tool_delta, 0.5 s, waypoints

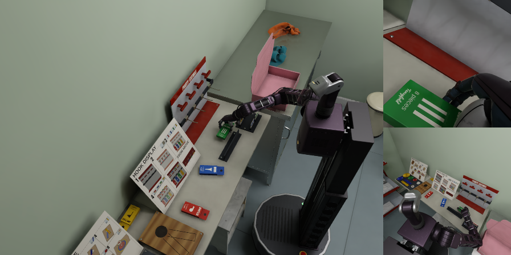R 112 1482 1283, -12 98 -16, -86 -3 51, 51, tips 13 8 105, 20 71 106, 6 71 105, -8 35 47, -18 35 43. Base. Camera 1527, -5 75 66, 100 6 0

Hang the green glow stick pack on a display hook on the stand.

R503506436474468459485t501516499i499491500m500492499r499501499l500500500
